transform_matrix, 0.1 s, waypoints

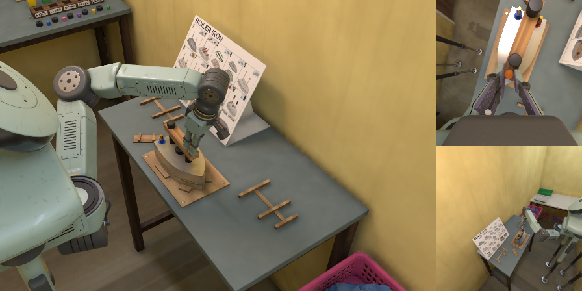R 601 119 159, -10 30 -95, 95 32 0, 16. Base. Camera 122 -726 1023, 41 62 -67, 83 -55 0
matrix: -0.300 0.949 -0.100 0.601 0.900 0.316 0.299 0.119 0.316 0.000 -0.949 0.159; gripper: 0.016
base: 0.000 0.000 0.000

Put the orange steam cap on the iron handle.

matrix: -0.295 0.950 -0.098 0.601 0.902 0.311 0.299 0.118 0.315 0.000 -0.949 0.158; gripper: 0.026
base: 0.000 -0.001 0.000
